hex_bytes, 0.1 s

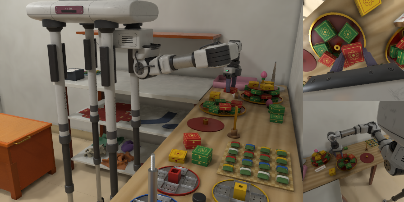R 429 374 1410, 1 100 0, 65 0 76, 54. Base. Camera 479, 0 30 95, 100 -1 0

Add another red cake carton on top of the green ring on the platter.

813804848800800800877800800800
